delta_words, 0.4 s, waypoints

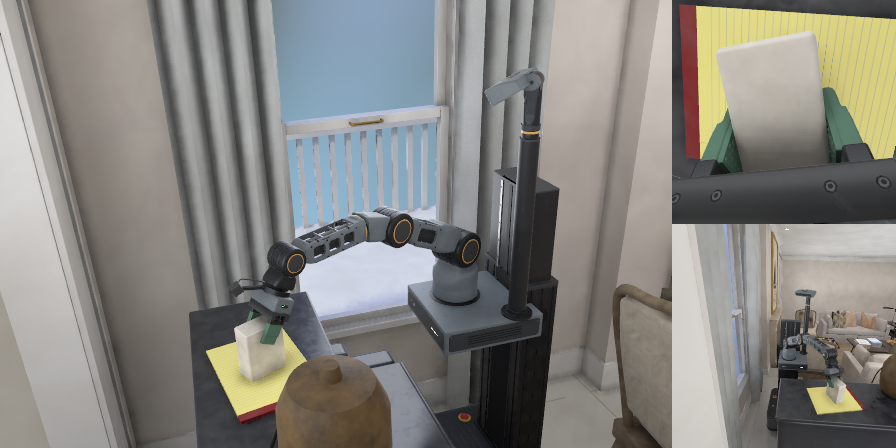R -221 781 1185, -38 87 -31, -65 -1 76, 55. Camera 891, -2 40 92, 100 5 0

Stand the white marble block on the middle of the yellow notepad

R right 1 down 3 tipaway 0 open 26
